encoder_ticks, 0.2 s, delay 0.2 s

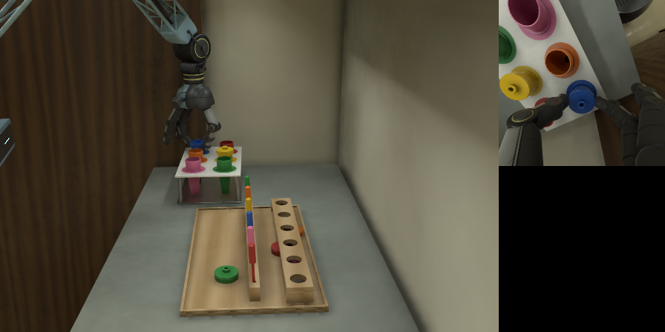R joints -13 38 16 101 -14 42 -101, 677 281 123, 1 1 -100, -72 69 0, 41, tips 0 -34 175, 30 95 176, 0 31 177, -30 96 176. Torso joints 567. Camera 508 -1234 570, 20 92 -33, 98 -22 -2
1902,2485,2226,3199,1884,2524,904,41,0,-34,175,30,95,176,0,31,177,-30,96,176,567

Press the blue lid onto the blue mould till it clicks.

1902,2484,2226,3200,1884,2524,905,46,0,-37,175,30,95,176,0,34,177,-30,96,175,567
